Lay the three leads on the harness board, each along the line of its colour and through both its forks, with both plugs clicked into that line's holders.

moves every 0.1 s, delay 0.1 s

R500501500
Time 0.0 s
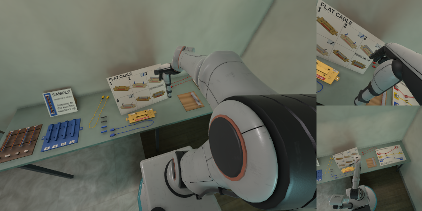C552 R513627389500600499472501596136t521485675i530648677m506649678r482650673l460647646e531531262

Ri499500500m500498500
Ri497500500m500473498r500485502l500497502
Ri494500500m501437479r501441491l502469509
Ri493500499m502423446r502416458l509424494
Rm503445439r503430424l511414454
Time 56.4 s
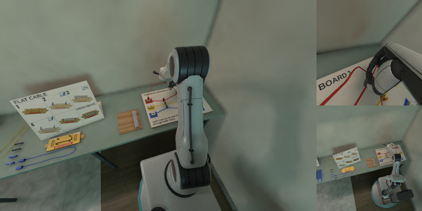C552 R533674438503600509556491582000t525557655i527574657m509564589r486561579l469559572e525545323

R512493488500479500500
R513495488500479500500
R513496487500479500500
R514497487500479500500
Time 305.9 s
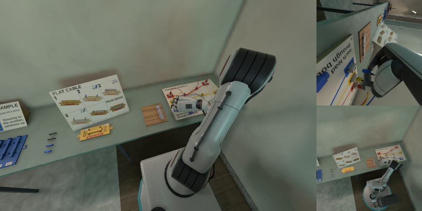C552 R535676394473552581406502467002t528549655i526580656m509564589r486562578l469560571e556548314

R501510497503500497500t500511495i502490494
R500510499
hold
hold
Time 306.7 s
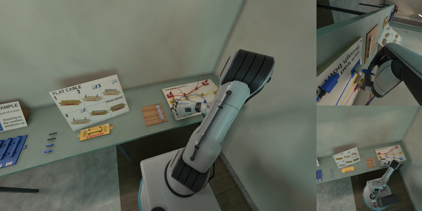C552 R535681393474550583406508466002t527549655i526581656m509564589r486562580l469560572e557550316

R500503500
R499503500
R500504500
R500505499
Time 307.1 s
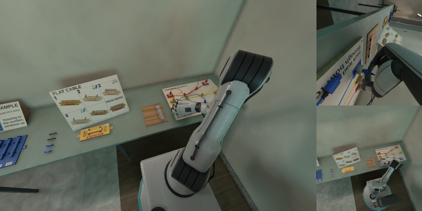C552 R535682393474550582406507466002t527549654i526581656m509564589r486562580l469560572e558551317

R500505499t501512494i502488494
Rt502515493i503485492
R500505500t502517492i503483491
Rt503520490i504480489
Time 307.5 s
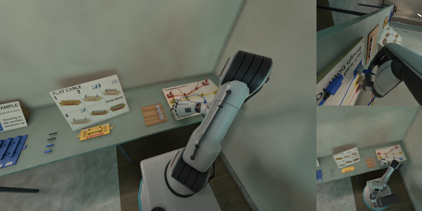C552 R535683393474550582406507466002t526549654i526581656m509564589r486562580l469560572e558551318

Rt503522489i504478487
Rt504525487i505476485
hold
hold
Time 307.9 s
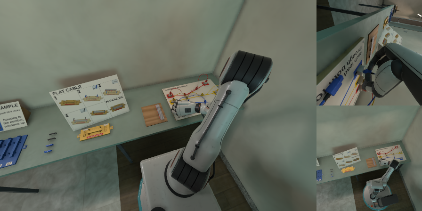C552 R535683393474550582406507466002t526550654i527581656m509564589r486562580l469560572e558551318

hold
R501504500499500503500
R501505500498500505500
R502506500498500506500
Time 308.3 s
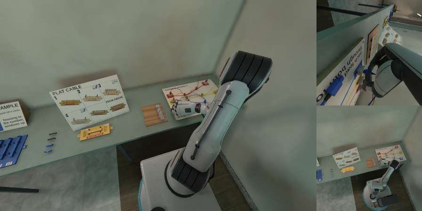C552 R535683393473551582406505466002t525550654i526581656m509564589r486562580l469560572e559552318

R502507500498500506500
R501508500499500505500
R500509500t503524487
R500509500499500501500
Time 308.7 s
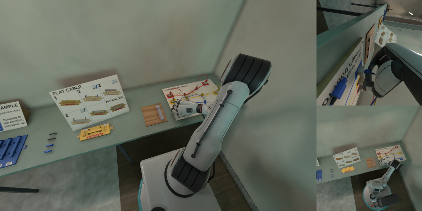C552 R536684393469550581406496466002t525550654i526582657m509564589r486562580l469560572e562555321

hold
hold
hold
R501507501500500502500
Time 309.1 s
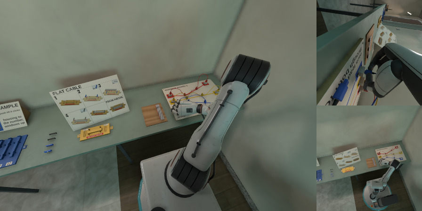C552 R535684393469551580406495466001t523551654i526582657m509564589r486562580l469560572e562555321

R502508501499500504500
R502508501498500505500
R502509500498500506500
R502509500499500505500
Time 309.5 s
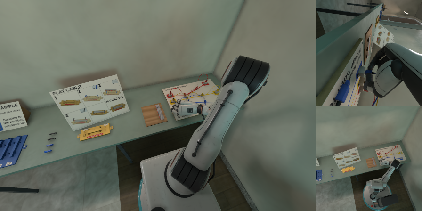C552 R536685393466550579406489467001t522551653i526582657m509564589r486562580l469560572e565558323

R501509500499500502500
hold
R501508500
R501508500
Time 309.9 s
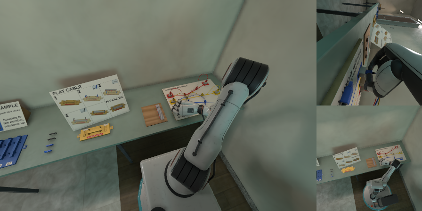C552 R536685393464550579407486467001t522551653i526582657m509564589r486562580l469560572e565559323

hold
R501507500t505517492i504480489
R500504500t501506498i501493497
R499501501t500499500i501500500
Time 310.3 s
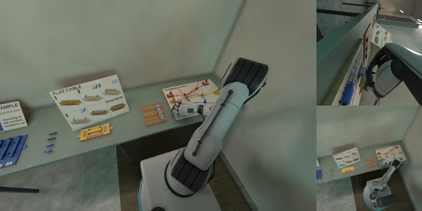C552 R536685393465550579407486467001t521551653i525583657m509564589r486562580l469560572e565559323

Ri500501500
Rt500498500i500502500
R500501501t500497500i500502500
R500500500500500500500t500493501i499506500m500499503r500499502l500499502
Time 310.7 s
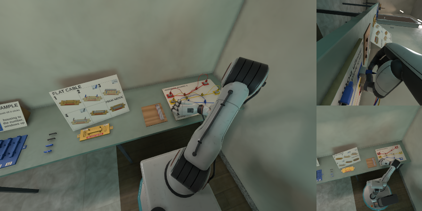C552 R535685393464550579407486467003t522550653i525584657m509564589r486562580l469560572e565559323

R502499496t501491501i499509499m500499508r500500505
R503499492t502494501i499507499m500499508r500499506l501497507
R506497487i499503499m500500509r500495506l502496506
R508495483m500499508r500496506l501498507
